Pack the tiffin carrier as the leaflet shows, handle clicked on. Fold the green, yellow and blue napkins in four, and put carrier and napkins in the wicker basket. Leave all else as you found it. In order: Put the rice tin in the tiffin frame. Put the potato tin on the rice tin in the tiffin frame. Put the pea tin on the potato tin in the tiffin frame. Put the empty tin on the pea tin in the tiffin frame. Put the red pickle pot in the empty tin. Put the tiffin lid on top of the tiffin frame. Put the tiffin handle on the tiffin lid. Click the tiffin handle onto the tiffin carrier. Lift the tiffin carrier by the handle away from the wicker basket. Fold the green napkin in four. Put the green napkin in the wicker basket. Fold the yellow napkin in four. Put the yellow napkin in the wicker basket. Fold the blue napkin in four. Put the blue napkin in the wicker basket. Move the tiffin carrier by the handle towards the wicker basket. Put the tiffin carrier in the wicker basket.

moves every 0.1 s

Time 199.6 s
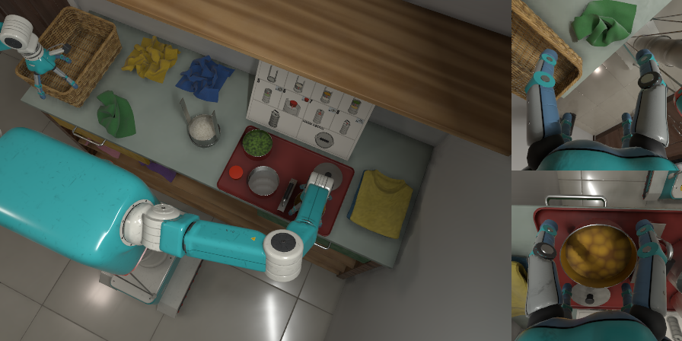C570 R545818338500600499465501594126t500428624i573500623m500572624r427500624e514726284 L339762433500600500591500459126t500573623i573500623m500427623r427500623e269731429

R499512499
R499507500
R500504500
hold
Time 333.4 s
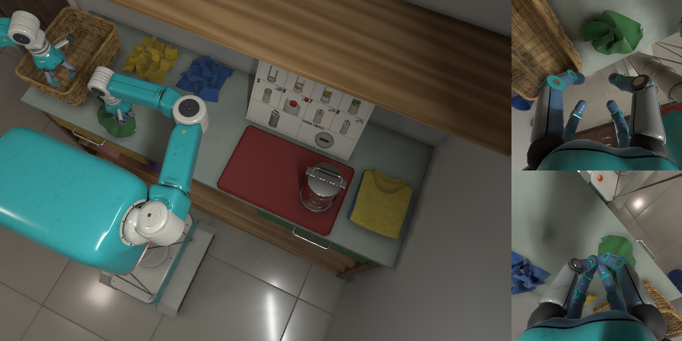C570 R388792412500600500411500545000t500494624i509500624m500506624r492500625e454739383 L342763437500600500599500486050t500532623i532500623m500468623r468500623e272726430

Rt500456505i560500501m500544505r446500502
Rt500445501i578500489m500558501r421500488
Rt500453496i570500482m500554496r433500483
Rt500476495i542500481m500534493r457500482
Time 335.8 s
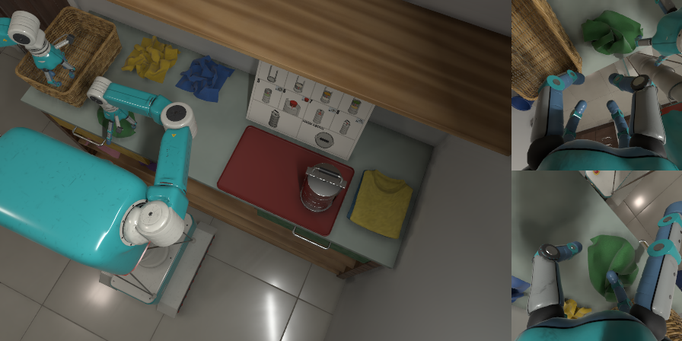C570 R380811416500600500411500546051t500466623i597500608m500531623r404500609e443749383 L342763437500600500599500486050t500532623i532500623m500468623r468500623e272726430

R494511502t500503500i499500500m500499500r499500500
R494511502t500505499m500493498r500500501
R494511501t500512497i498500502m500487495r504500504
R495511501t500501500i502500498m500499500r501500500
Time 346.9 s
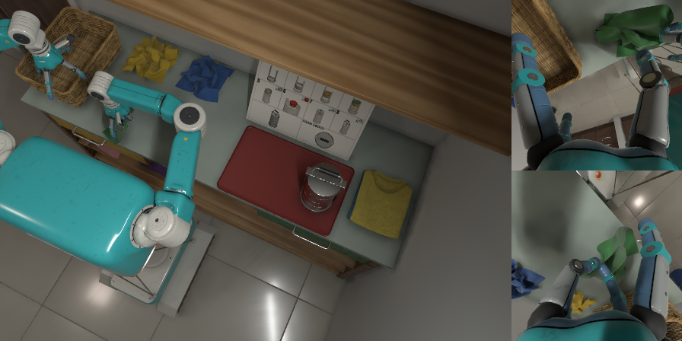C570 R385799413500600500411500546000t500498623i575500622m500510622r424500622e451752385 L343763437500600500599500486126t500573623i595500609m500428623r405500609e276736432

R502494498 L500499500500499500500t500487500m500511500
R505487497e505490499 L501499500500497500500m500512500e500497499
R508479496500499500500 L502500501500496500500t500489500m500511500e499494498
R511473494 L502500502500495500500t500493500m500511500e500493498
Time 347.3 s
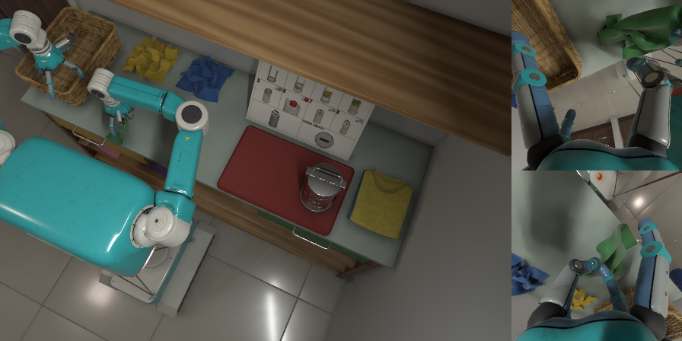C570 R388793412500600500411500546000t500498623i575500622m500510622r424500622e453748384 L343763438500600500600500490105t500559623i596500608m500440623r404500608e276735432

R512469493 L503500502500494500500t500495500m500511500e500495499
R513469493 L503500502500494500500t500495500m500511500
R513469494e512477495 L503500502500494500500t500495500m500511500e501495499
R513469494499499500500e512473493 L503500502501493500500t500493500m500511500
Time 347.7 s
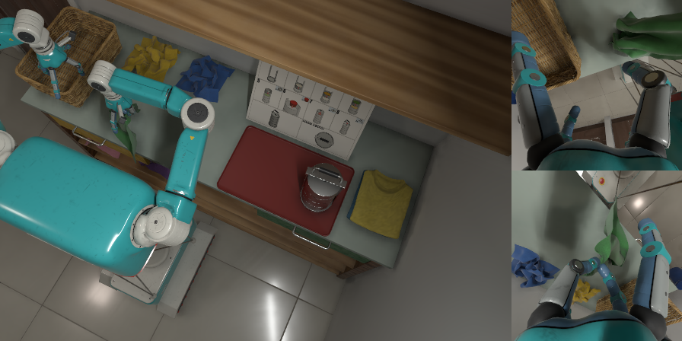C570 R394780410500600500411500545000t500498623i575500622m500510622r424500622e459740383 L345764439500600500600500500086t500553623i596500608m500453623r404500608e276733431

R512469493e510476493 L502500502501493500500t500492500m500511500
R512469493e510477492 L502501502500494500500t500492500m500512500
R513469494500499500500e511474490 L503501502500494500500t500492500m500510500
R513470494e511475489 L503500502500494500500t500493500m500506500
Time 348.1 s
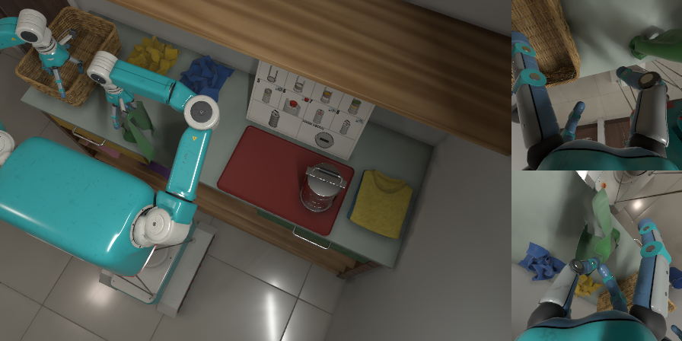C570 R399767407500600500410500544000t500498623i575500622m500510622r424500622e463729379 L346765440500600500600500510064t500543623i596500608m500465624r404500608e277732432

R513470493e509474488 L503500502500494500500t500489500m500504500
R512469493e508474487 L502500502500494500500t500497499m500506498
R512469494500499500500e507476487 L502500502501494500500t500485496i498500502m500523492r502500502
R513469494e507475485 L503500502501494500500t500495500i499500500m500501500r501500500
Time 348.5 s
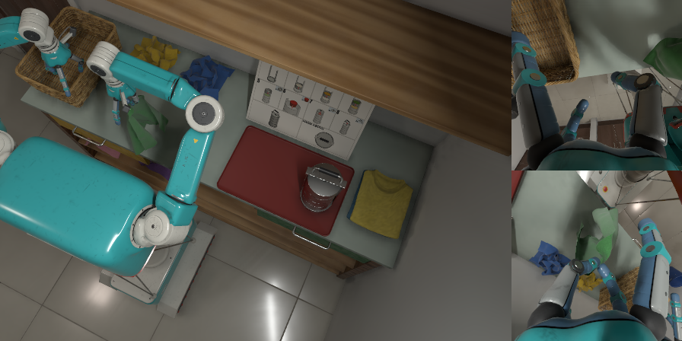C570 R405754404500600500410500543000t500498623i575500622m500510622r424500622e467718373 L347765441500600500598500519041t500532622i596500609m500478620r404500609e278732432

R513469493e506477485 L503501502500494500500t500489498i499500501m500512496r501500501
R513469493e505479485 L503500502500494500500t500502502i501500499m500489503r499500499
R511471494500499500500e504479484 L502500502500494500500i503500497r497500497
R510474494e503481486 L502500502500494500500i502500498r498500498
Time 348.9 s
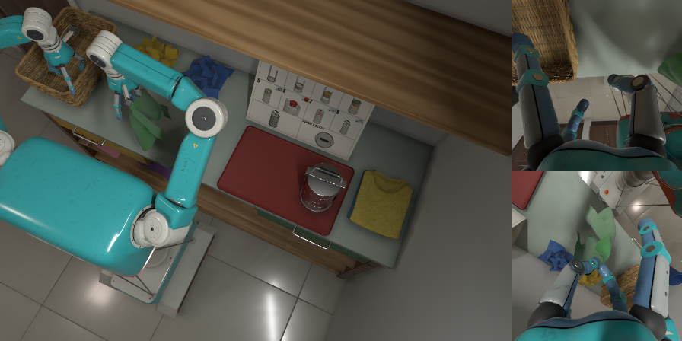C570 R410742402500600500409500542000t500498623i575500622m500510622r424500622e469709366 L348766443500600500596500527045t500531623i595500610m500472622r405500610e280733433

R509477495e502484488 L502500501500495500500i502500498r498500498
R509480496e501484487 L501500501500496500500i503500497r497500497
R507483496e501488489 L501500501500497500500i503500497r497500497
R505485496e501493493 L501499501500497500500
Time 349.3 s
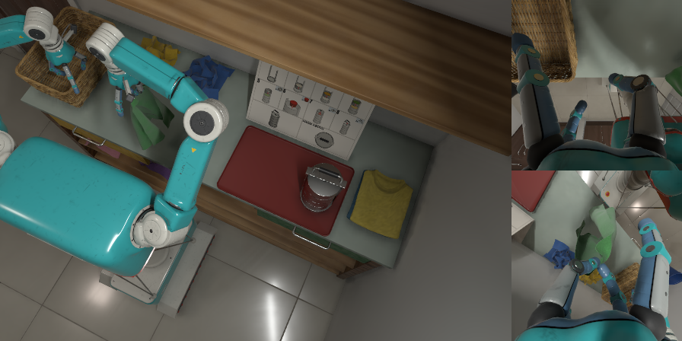C570 R413734400500600500409500542000t500498623i575500622m500510622r424500622e470702361 L349766443500600500594500533049t500531623i594500610m500469623r406500610e280733433

R504489497
R503492498 L500499500500499500500
R501495499
R500497499 L500499499
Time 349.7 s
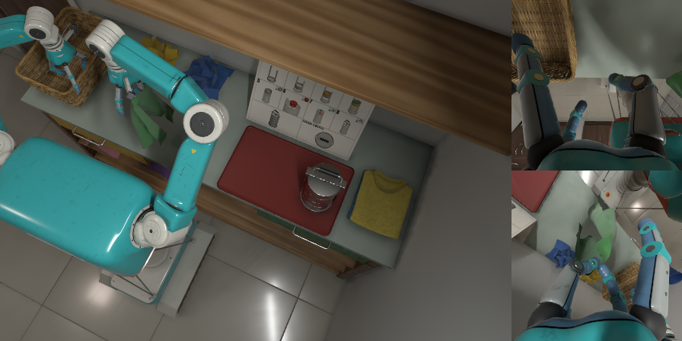C570 R415732400500600500409500542000t500498623i575500622m500510622r424500622e470701360 L349766444500600500594500535049t500531623i594500610m500469623r406500610e281733434

hold
hold
hold
hold
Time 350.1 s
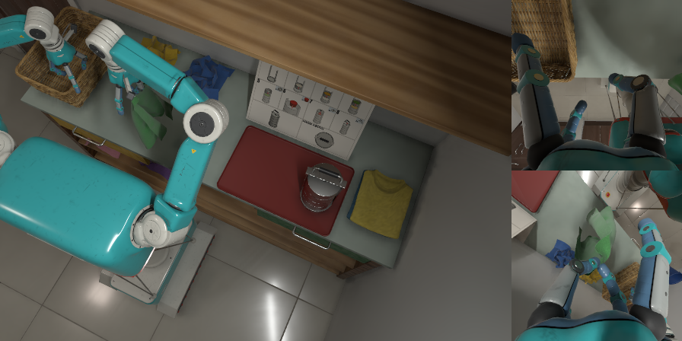C570 R415732400500600500409500542000t500498623i575500622m500510622r424500622e470701360 L349766444500600500594500535049t500531623i594500610m500469623r406500610e281733434

hold
hold
R500499499500499500500
hold
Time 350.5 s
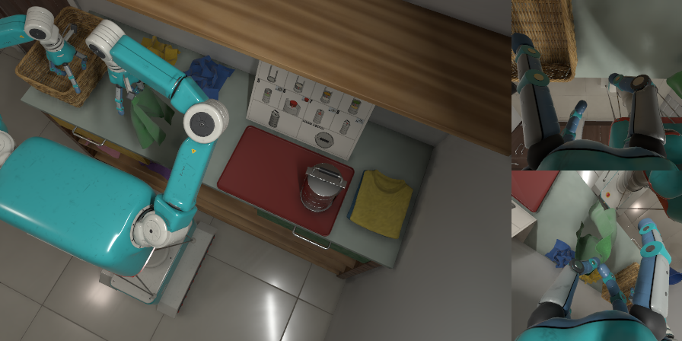C570 R415732400500600500409500541000t500498623i575500622m500510622r424500622e470701360 L349766444500600500594500534049t500531623i594500610m500469623r406500610e281733434

hold
hold
hold
hold
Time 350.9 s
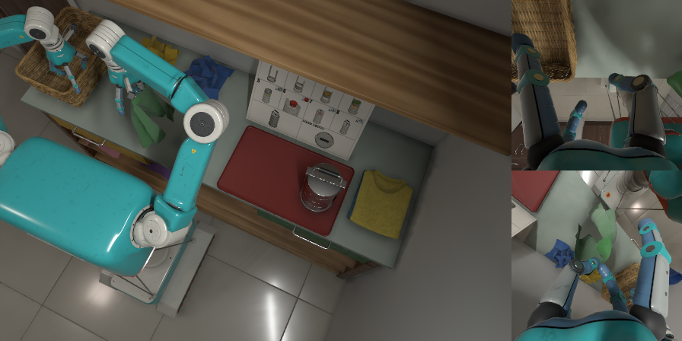C570 R415732400500600500409500541000t500498623i575500622m500510622r424500622e470701360 L349766444500600500594500535049t500531623i594500610m500469623r406500610e281733434

hold
hold
R499498499
hold
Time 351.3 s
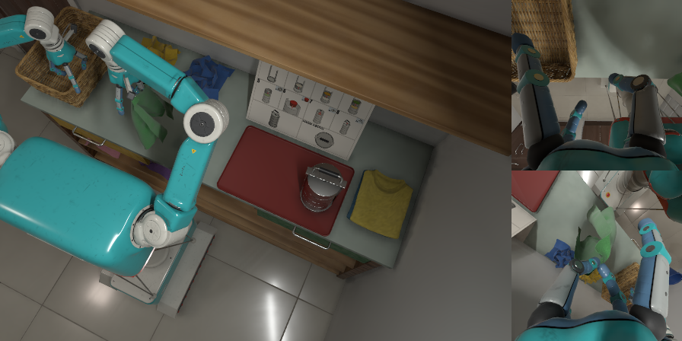C570 R415731400500600500409500541000t500498623i575500622m500510622r424500622e470701360 L349766444500600500594500535049t500531623i594500610m500469623r406500610e281733434

hold
hold
hold
hold
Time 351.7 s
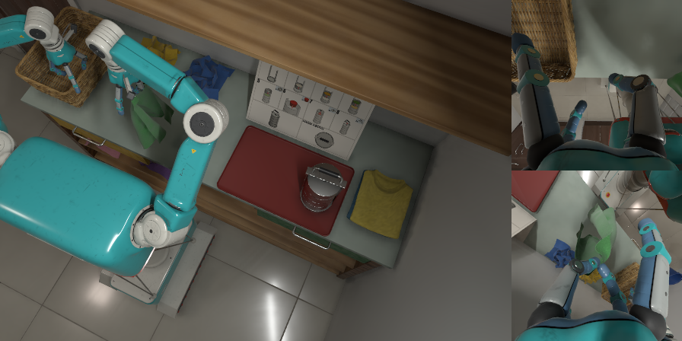C570 R415731400500600500409500541000t500498623i575500622m500510622r424500622e470701360 L349766444500600500594500535049t500531623i594500610m500469623r406500610e281733434

hold
hold
hold
hold
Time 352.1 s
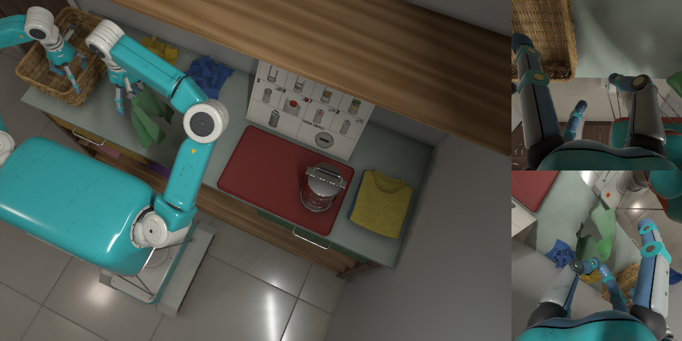C570 R415731400500600500409500541000t500498623i575500622m500510622r424500622e470701360 L349766444500600500594500535049t500531623i594500610m500469623r406500610e281733434

hold
hold
hold
hold
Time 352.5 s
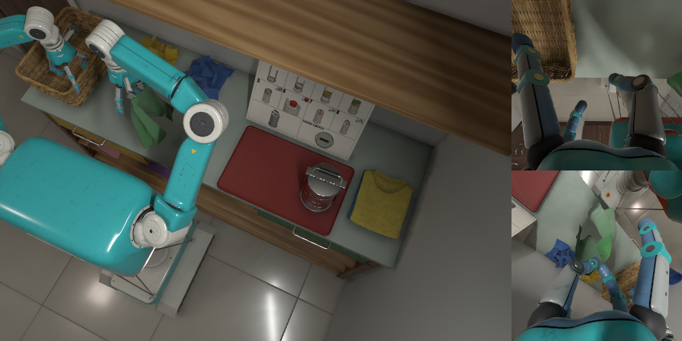C570 R415731400500600500409500541000t500498623i575500622m500510622r424500622e470701360 L349766444500600500594500535049t500531623i594500610m500469623r406500610e281733434

hold
hold
hold
hold
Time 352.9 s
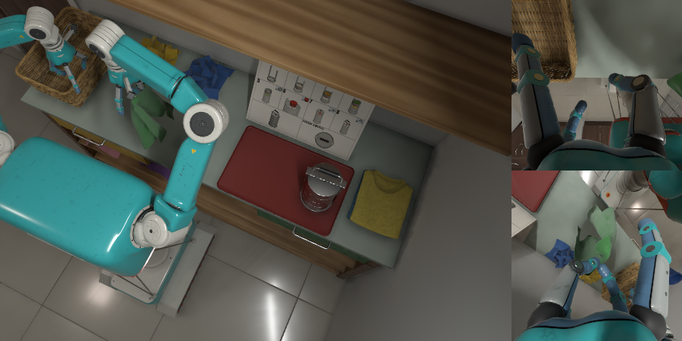C570 R415731400500600500409500541000t500498623i575500622m500510622r424500622e470701360 L349766444500600500594500535049t500531623i594500610m500469623r406500610e281733434

hold
hold
hold
hold
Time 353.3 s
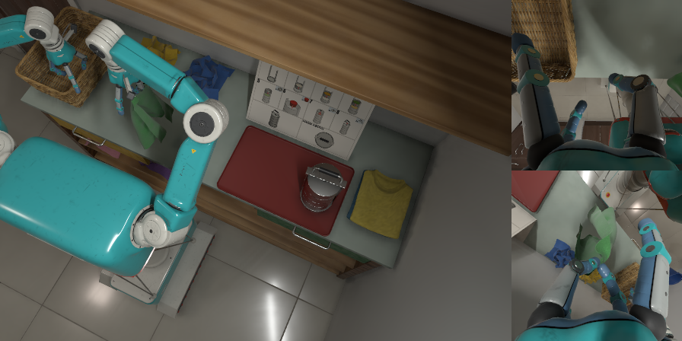C570 R415731400500600500409500541000t500498623i575500622m500510622r424500622e470701360 L349766444500600500594500535049t500531623i594500610m500469623r406500610e281733434

hold
hold
hold
hold
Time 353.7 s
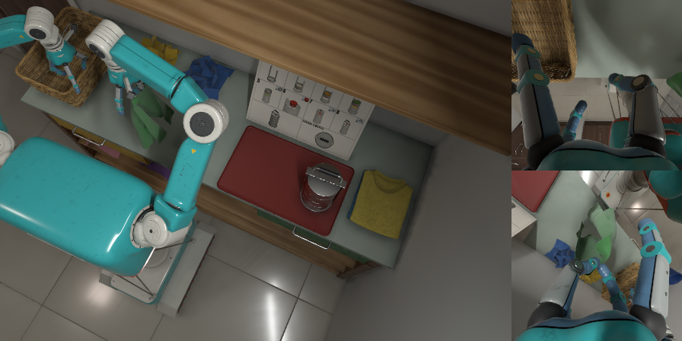C570 R415731400500600500409500541000t500498623i575500622m500510622r424500622e470701360 L349766444500600500594500535049t500531623i594500610m500469623r406500610e281733434

hold
hold
hold
hold
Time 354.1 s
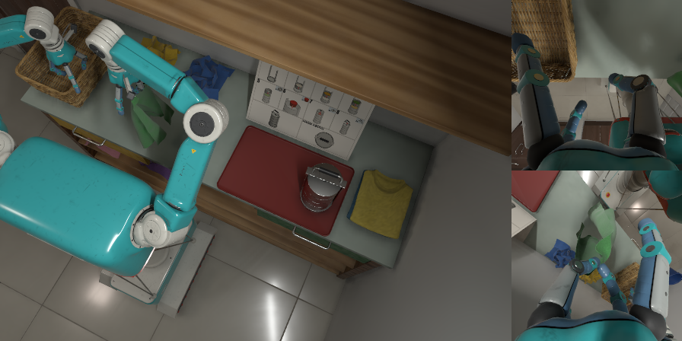C570 R415731400500600500409500541000t500498623i575500622m500510622r424500622e470701360 L349766444500600500594500535049t500531623i594500610m500469623r406500610e281733434

hold
hold
hold
hold
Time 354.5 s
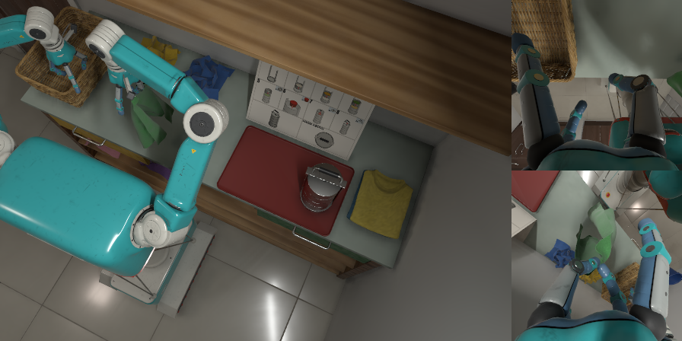C570 R415731400500600500409500541000t500498623i575500622m500510622r424500622e470701360 L349766444500600500594500535049t500531623i594500610m500469623r406500610e281733434

hold
hold
hold
hold
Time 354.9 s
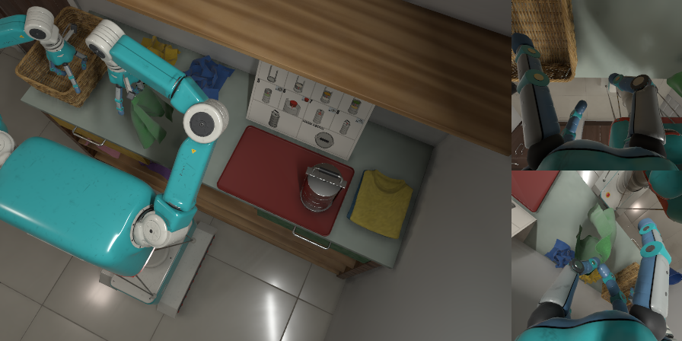C570 R415731400500600500409500541000t500498623i575500622m500510622r424500622e470701360 L349766444500600500594500535049t500531623i594500610m500469623r406500610e281733434

hold
hold
hold
R500499499500502500500 L501499498500499499500t500503500m500496500
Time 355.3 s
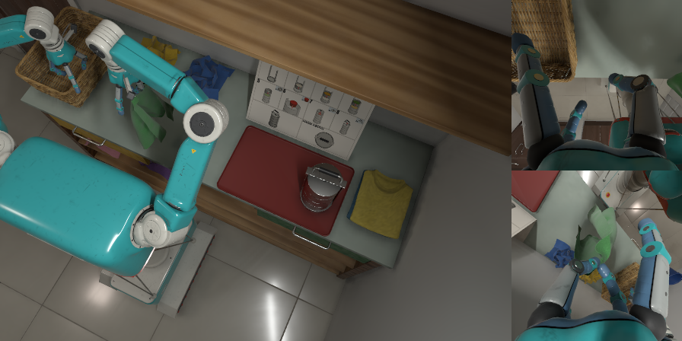C570 R415731400500600500409500542000t500498623i575500622m500510622r424500622e470701360 L349766444500600500594500535049t500532623i594500610m500469623r406500610e281733434

R501500500500503500500 L502500497499498499500
R502500500500504500500 L503500497498498498500
R502500500500506500500 L504501496497498497500
R502500500500508500500 L506501494496496496500
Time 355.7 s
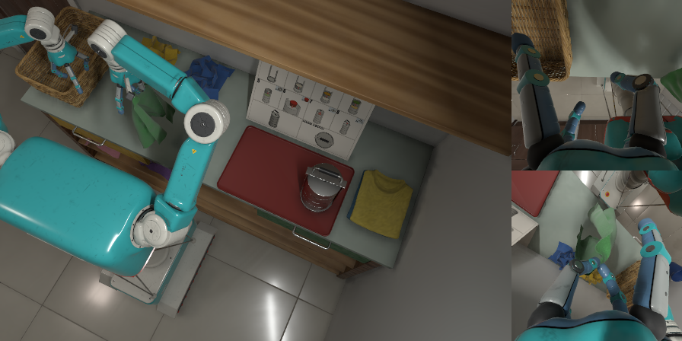C570 R416732400500600500413500549000t500498623i575500622m500510622r424500622e471701360 L351767442503600496592498538056t500534623i594500610m500465623r406500610e281734434

R503501500500508500500 L507501493495495495500
R504502500500510500500 L508502493494495494500
R504502501500512500500 L509503492494495494500
R504502501500512500500 L510503492494494494500
